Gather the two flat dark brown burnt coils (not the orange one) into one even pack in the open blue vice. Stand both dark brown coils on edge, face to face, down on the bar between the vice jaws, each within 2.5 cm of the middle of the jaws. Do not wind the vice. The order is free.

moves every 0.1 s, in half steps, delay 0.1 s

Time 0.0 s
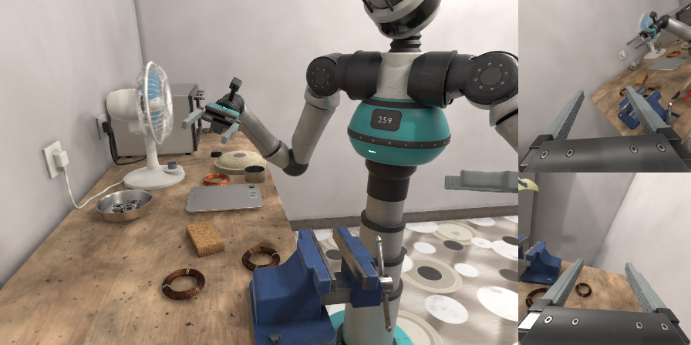C521 R470545423480508402408465516080e528588494 L556538340407506535534542584080e641568369

hold
R500496500 L500496500
R500486500e500486500 L500486500e500486500
R500472500e502470500 L500472500e500472500
R500460500e502460500 L500460500e500460500
R500452500e496456500 L500452500e500454498
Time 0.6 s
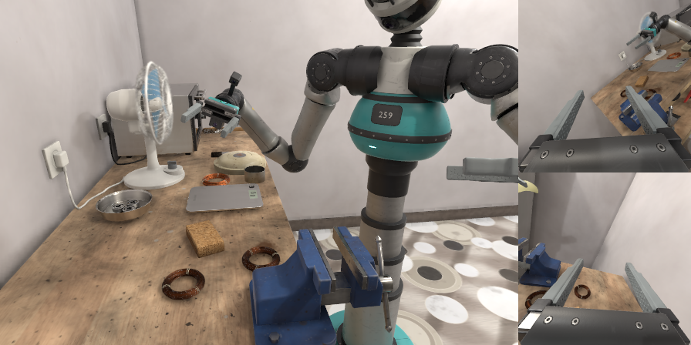C521 R470539423480508402408465516080e527583495 L556532340407506535534542584080e641563369

R500448500e494454502 L500448500e500452496
R500450500e496456502 L500450500e500454498
R500456500e498458500 L500456500e500458500
R500458500e500460500 L500460500e500460500
R500460500e500460500 L500460500e500460500
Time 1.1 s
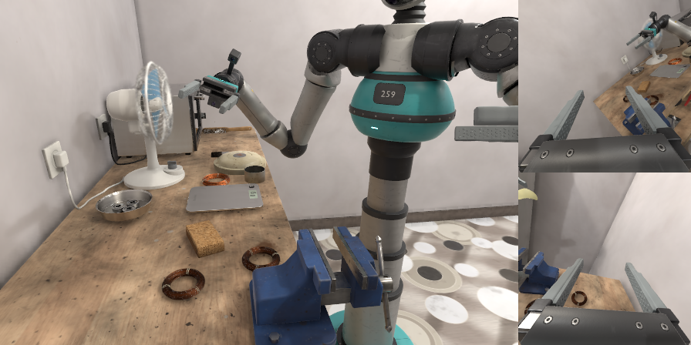C521 R470527423480508402408465516080e526573495 L556520340407506535534542584080e641553368

R500460500e502460500 L500460500e500460500
R500462500e504460500 L500462500e500460502
R500460500e502458500 L500458500e500458500
R500458500e500458500 L500458500e500458500
R500458500e500458500 L500458500e500458500
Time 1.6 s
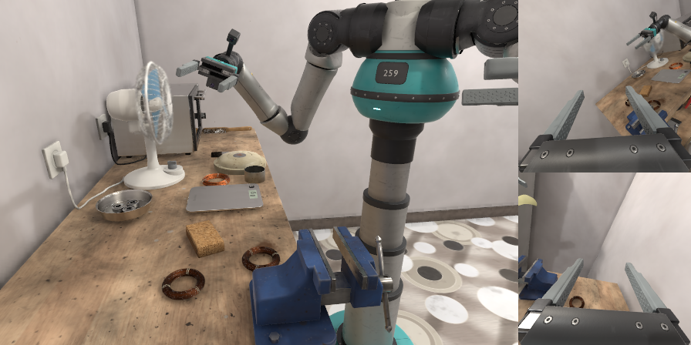C521 R470515423481508402408465516080e526559495 L556508340407506535534542584080e641540368

R500464500e506460498 L500466500e500462504
R500476500e512468496 L500476500e500468506
hold
hold
hold
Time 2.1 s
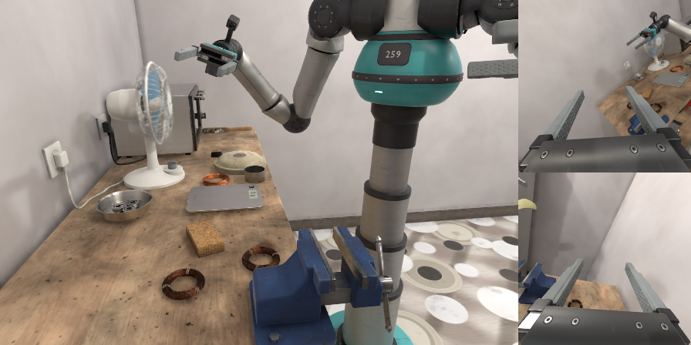C521 R470510423480508402408465516080e528553494 L556503340407506535534542584080e641533369

hold
hold
R494516486506502496460
R486536472512504492460
R481554458516506488460
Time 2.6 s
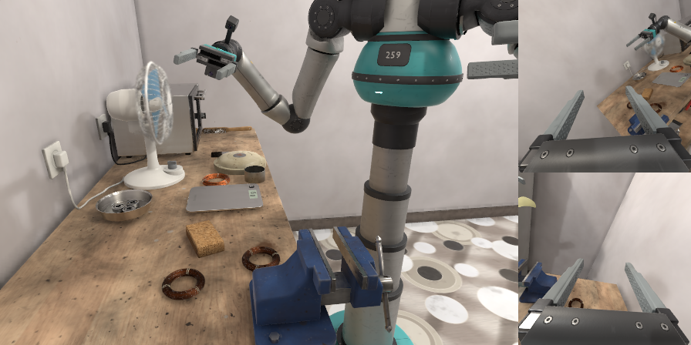C521 R470513421480511403407467516074e527553494 L556503340407506535534542584080e641533369

R477566450520508486464
R475576444524508484500
R473582442526510484500e480500470
R473586444526510484500e482500464
R477590448526510482500e484500464
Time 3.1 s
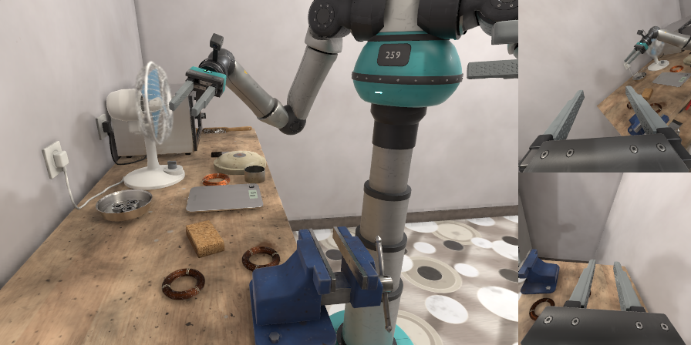C521 R462534405475536410404477517034e523553488 L556503340407506535534542584080e641533369

R481596456526510482500e486500468
R482598462526510482500e490500468
R484600468526508482500e490500466
R486602470526508482500e490498464
R486602470528510482500e489496460
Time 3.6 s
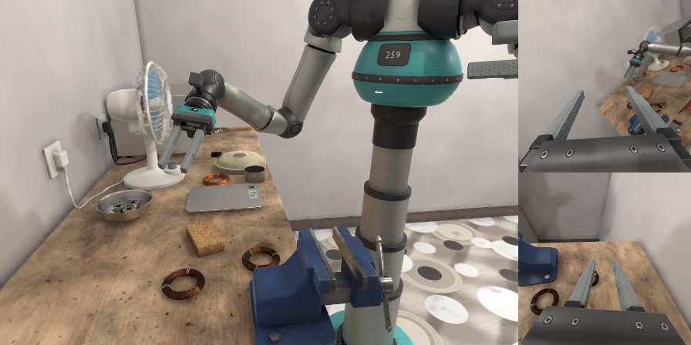C521 R458558396476558422403487520034e520553481 L556503340406506535534542584080e641533369

R486600470526510484500e487494456
R488600470526510484500e487492452
R488600470526510482500e483488446
R488594470524508484500e477484448
R492586472522508484500e467476460
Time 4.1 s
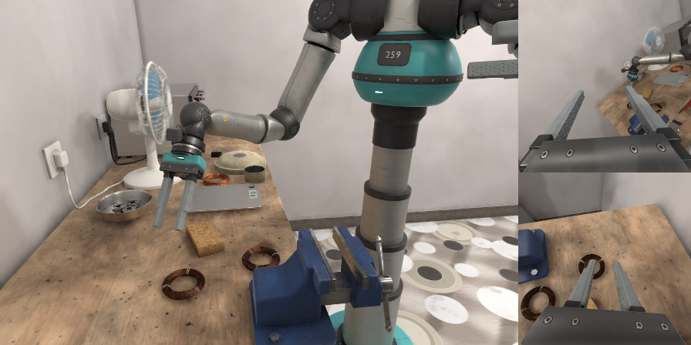C521 R454588387481580443404497527034e515550465 L556503340406506535534542584080e641533369

R492570480518508488500e462474474
R492552488514506492500e468476480
R496528494508502496500e482486488
R500508498
hold
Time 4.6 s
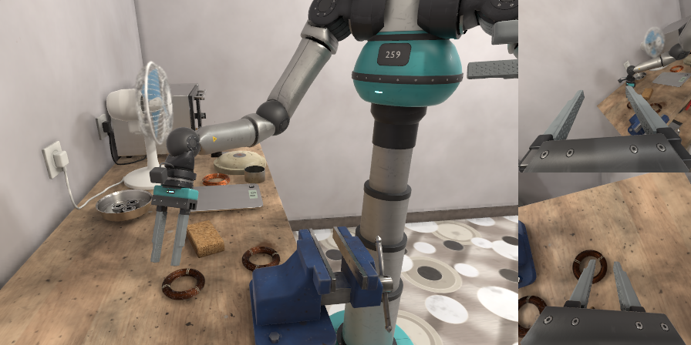C521 R453600384485587452405500530034e509545460 L556503340407506535534542584080e641533369

hold
R500516500e494498504
R500532500e490496506
R498538502
R498536502500502500500
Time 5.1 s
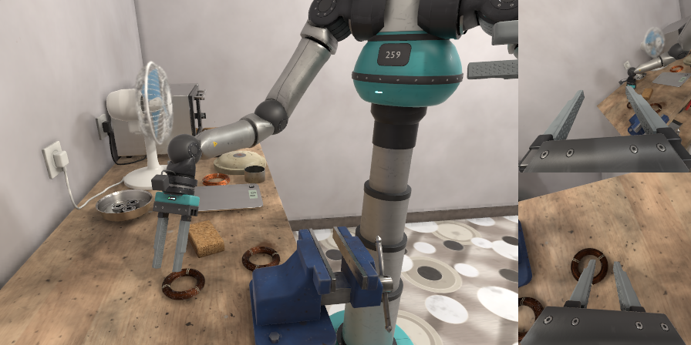C521 R453606384485587452405500530034e508545461 L556503340407506535534542584080e641533369

R502530498
R502520498
R500514500
R498512500
hold
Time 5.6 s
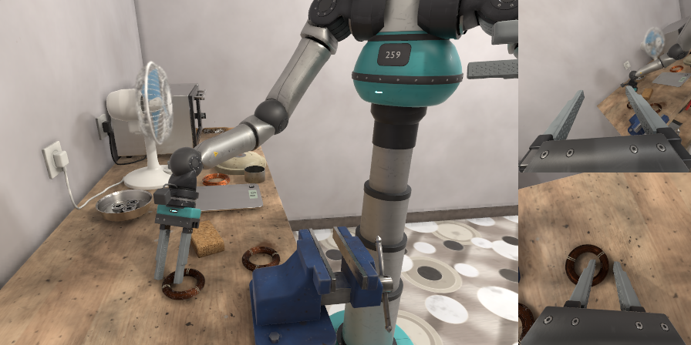C521 R453611384484587452405500531034e508545460 L556503340407506535534542584080e641533369

hold
hold
R502500502500500500466
hold
R500500500
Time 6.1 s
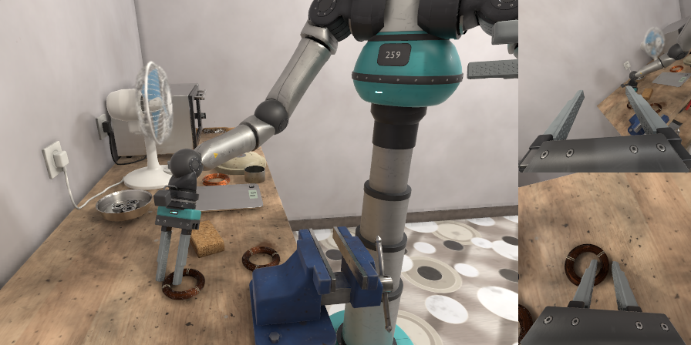C521 R453611384484587452405500531023e508544459 L556503340407506535534542584080e641533369

hold
hold
hold
R500488500
R504472500500498500500
R516456498500494500500
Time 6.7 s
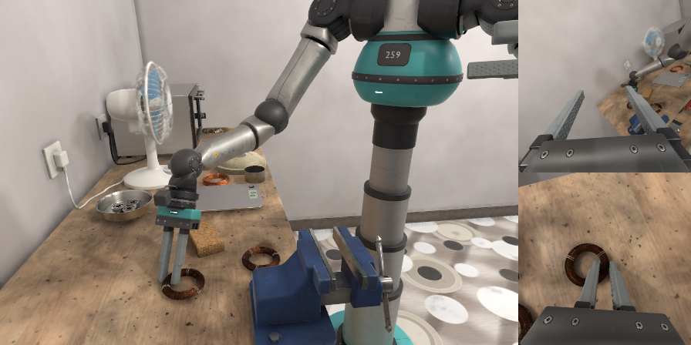C521 R453611384484587452405500531018e508545460 L556503340407506535534542584080e641533369

R530446496500490500500
R550438495500484500500
R564432493500480498500
R576432491500476498500e512510516
R584430489500472500500
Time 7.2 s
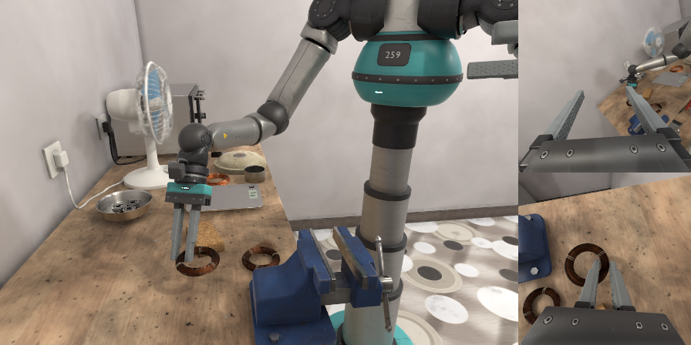C521 R465594383491587451402500518018e510547467 L556503340407506535534542584080e641533369

R588430487500472500500
R586432489500472498500
R588438489500472498500
R590444487500472500500e508504488
R598458485500472500500e516506484
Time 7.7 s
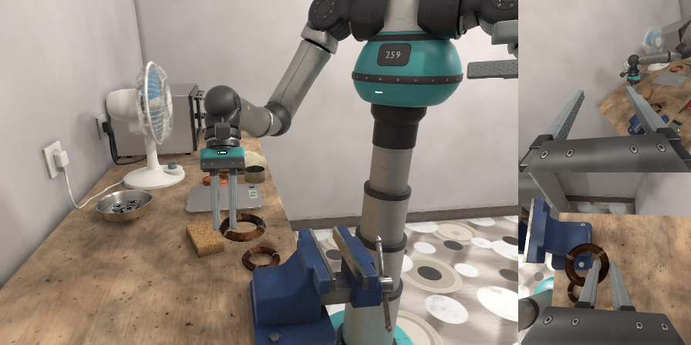C521 R486578380502587450400500495018e510548468 L556503340407506535534542584080e641533369

R600474485500474498500e520508484
R600490487500474498500e522510486
R596498489500476498500
R580500489500480500500e508504494
R560500491500486500500e494496498
